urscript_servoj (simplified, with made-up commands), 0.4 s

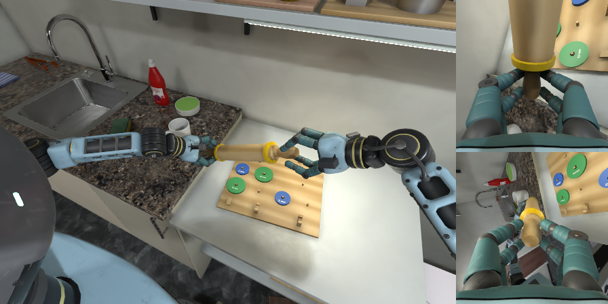R joints 111 79 -102 108 -40 57 -45, 483 -201 301, 25 80 -54, -32 -46 -83, 24, tips 19 -20 131, 19 20 131, -19 20 131, -19 -20 131. L joints 65 48 -77 113 -134 46 -105, 557 52 135, 60 -49 -63, -78 -19 -59, 17, tips 18 16 131, 19 -17 131, -19 -20 131, -19 18 131. Torso joints 729. Base. Camera 92 -195 705, 63 26 -74, 35 -94 -3
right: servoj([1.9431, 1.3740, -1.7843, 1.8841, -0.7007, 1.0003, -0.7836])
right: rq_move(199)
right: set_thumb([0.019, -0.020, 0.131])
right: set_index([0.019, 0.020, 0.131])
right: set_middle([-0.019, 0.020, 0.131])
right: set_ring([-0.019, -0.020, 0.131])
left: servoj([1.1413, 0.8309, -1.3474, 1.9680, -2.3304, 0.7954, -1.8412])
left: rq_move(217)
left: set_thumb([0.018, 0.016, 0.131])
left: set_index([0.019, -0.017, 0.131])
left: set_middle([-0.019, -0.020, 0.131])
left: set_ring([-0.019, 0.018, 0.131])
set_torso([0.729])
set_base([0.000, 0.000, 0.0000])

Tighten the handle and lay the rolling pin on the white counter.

right: servoj([1.8807, 1.3797, -1.7215, 1.8843, -0.7039, 1.0065, -1.8492])
right: rq_move(198)
right: set_thumb([0.018, -0.021, 0.132])
right: set_index([0.019, 0.021, 0.131])
left: servoj([1.1364, 0.8367, -1.3446, 1.9698, -2.3250, 0.7828, -1.8391])
left: rq_move(251)
left: set_thumb([0.019, -0.015, 0.112])
left: set_index([0.019, 0.025, 0.103])
left: set_middle([-0.019, 0.026, 0.097])
left: set_ring([-0.020, -0.026, 0.098])
set_torso([0.731])
